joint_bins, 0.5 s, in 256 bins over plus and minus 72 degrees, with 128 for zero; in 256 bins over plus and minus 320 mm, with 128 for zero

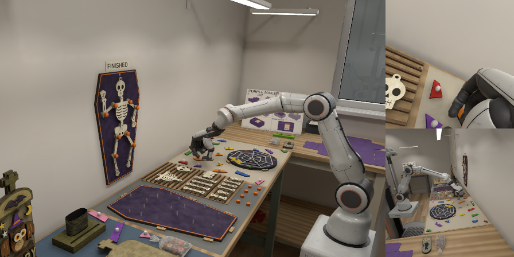R joints 3 24 88 -19 38 5, 769 -39 32, 0 -1 -100, 98 -20 0, 8, tips 24 46 155, 25 88 157, 9 62 105, -14 57 94, -30 55 84. Torso joints 306. Base. Camera -26 1282 641, 52 -81 -28, -83 -56 5

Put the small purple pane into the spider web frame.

125 130 131 125 122 138 7 128 129 128 128 128 128 128 128 128 128 128 128 128 128 128 128 128 128 128
